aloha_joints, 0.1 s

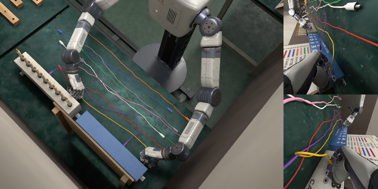R joints 49 25 -47 68 77 -43 -95, 727 -100 48, 73 7 -68, -8 100 1, 2, tips 21 35 106, 19 57 107, 7 46 62, -10 43 56, -22 42 51. L joints 46 40 -24 50 90 -62 -132, 716 424 45, 74 8 -66, 0 99 13, 0, tips 19 -36 106, 19 -59 107, 7 -44 68, -10 -41 61, -21 -40 55. Torso joints 636. Base. Camera 933 434 1490, -31 -18 -93, -68 73 9
[0.800, 0.706, -0.422, 0.872, 1.579, -1.078, -2.299, 0.00, 0.019, -0.036, 0.106, 0.019, -0.059, 0.107, 0.007, -0.044, 0.068, -0.010, -0.041, 0.061, -0.021, -0.040, 0.055, 0.856, 0.431, -0.825, 1.195, 1.340, -0.746, -1.662, 0.02, 0.021, 0.035, 0.106, 0.019, 0.057, 0.107, 0.007, 0.046, 0.062, -0.010, 0.043, 0.056, -0.022, 0.042, 0.051, 0.636, 0.000, 0.000, 0.000]

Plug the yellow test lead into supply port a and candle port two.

[0.817, 0.696, -0.426, 0.845, 1.575, -1.083, -2.310, 0.00, 0.019, -0.053, 0.097, 0.021, -0.044, 0.098, 0.007, -0.043, 0.065, -0.010, -0.041, 0.058, -0.021, -0.040, 0.053, 0.868, 0.413, -0.821, 1.149, 1.356, -0.744, -1.698, 0.01, 0.020, 0.053, 0.096, 0.021, 0.041, 0.098, 0.007, 0.045, 0.062, -0.010, 0.043, 0.056, -0.021, 0.041, 0.052, 0.636, 0.000, 0.000, 0.000]
